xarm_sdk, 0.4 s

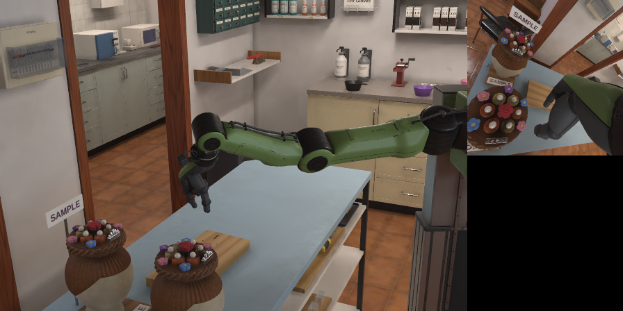R 218 -773 1167, 2 21 -98, -77 -62 -15, 25, tips 15 19 125, 15 74 125, 6 44 74, -10 40 66. Base. Camera 1463 -630 1734, -94 -4 -33, -4 100 -3
arm.set_servo_cartesian([218.3, -773.2, 1166.7, -171.5, 8.6, -50.2])
arm.set_gripper_position(221)
arm.move_thumb(14.6, 19.0, 124.5)
arm.move_index(15.4, 73.8, 125.4)
arm.move_middle(6.1, 44.0, 73.9)
arm.move_ring(-9.9, 40.3, 65.6)
base.move(0.0, 0.0, 0.0)

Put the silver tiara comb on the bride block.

finish()
